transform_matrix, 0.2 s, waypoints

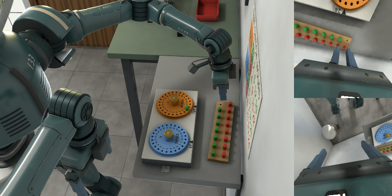R 344 -92 247, 0 0 -100, 0 100 0, 110. L 540 377 83, 14 2 -99, -19 98 0, 20. Base. Camera 653 -404 885, -31 62 -72, 93 36 -9
right matrix: -1.000 0.000 0.001 0.344 0.000 1.000 0.000 -0.092 -0.001 0.000 -1.000 0.247; gripper: 0.110
left matrix: -0.973 -0.187 0.137 0.540 -0.185 0.982 0.024 0.377 -0.139 -0.002 -0.990 0.083; gripper: 0.020
base: 0.000 0.000 0.000

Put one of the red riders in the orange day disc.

right matrix: -1.000 0.000 0.000 0.344 0.000 1.000 0.000 -0.092 0.000 0.000 -1.000 0.247
left matrix: -0.969 -0.186 0.165 0.558 -0.184 0.983 0.031 0.390 -0.168 0.000 -0.986 0.062
